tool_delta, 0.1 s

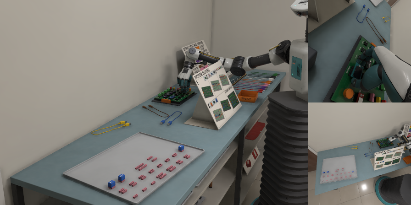R 203 672 2279, 0 100 1, -46 1 -89, 41, tips 15 19 124, 23 75 125, 6 74 125, -10 40 61, -21 40 55. Base. Camera 722, 0 31 95, 100 0 0

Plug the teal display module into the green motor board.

R500500504500500500485t500504500i501498500m500498500r500500501l500500500 B500500500
